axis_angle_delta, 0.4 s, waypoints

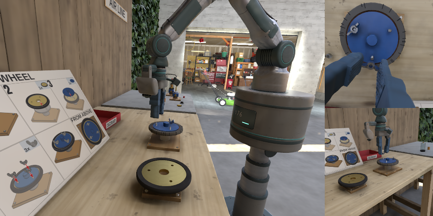R 632 52 935, 0 0 -100, 63 78 0, 28. Base. Camera 816 672 1122, -31 -92 -24, -95 31 5

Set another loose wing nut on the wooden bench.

position: -7.9 -8.7 -1.3; rotation: 0.00 0.00 1.00 10.6; gripper: 1.8
base: 0.0 0.0 0.0
